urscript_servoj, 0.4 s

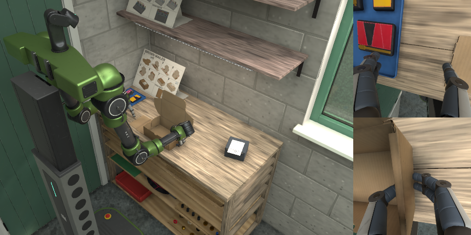R joints 7 9 81 51 -88 77, 563 -162 882, 21 17 -96, 4 -98 -17, 7, tips 0 -15 144, 12 9 145, -12 8 145. L joints 14 9 91 29 -95 77, 554 305 908, 20 22 -96, 4 -98 -21, 126, tips 0 75 146, 12 -74 147, -12 -74 147. Torso joints 741. Camera -544 -1166 2274, 58 53 -62, 67 -74 0
servoj([0.1148, 0.1623, 1.4200, 0.8913, -1.5323, 1.3384]) # right
rq_move(241) # right
set_thumb([0.000, -0.015, 0.144]) # right
set_index([0.012, 0.009, 0.145]) # right
set_middle([-0.012, 0.008, 0.145]) # right
servoj([0.2399, 0.1493, 1.5865, 0.5131, -1.6513, 1.3362]) # left
rq_move(0) # left
set_thumb([0.000, 0.075, 0.146]) # left
set_index([0.012, -0.074, 0.147]) # left
set_middle([-0.012, -0.074, 0.147]) # left
set_torso([0.741])

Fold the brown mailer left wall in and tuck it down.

servoj([0.1121, 0.1651, 1.4094, 0.8901, -1.5270, 1.3362]) # right
rq_move(255) # right
set_thumb([0.000, -0.005, 0.140]) # right
set_index([0.012, 0.001, 0.142]) # right
set_middle([-0.012, -0.001, 0.142]) # right
servoj([0.2395, 0.1452, 1.5762, 0.5095, -1.6376, 1.3297]) # left
